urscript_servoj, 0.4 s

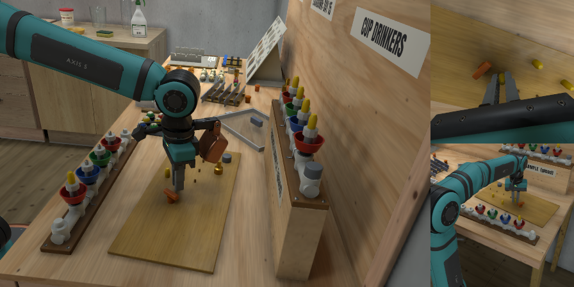R joints 0 -2 109 0 73 -24, 629 5 35, 0 0 -100, -41 91 0, 12. Camera 729 -625 496, -3 88 -48, 100 6 6
servoj([-0.0073, -0.0307, 1.8944, 0.0017, 1.2735, -0.4164])
rq_move(227)

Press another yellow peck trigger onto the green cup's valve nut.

servoj([-0.0234, -0.1388, 1.8874, 0.0013, 1.3890, -0.2829])
rq_move(254)
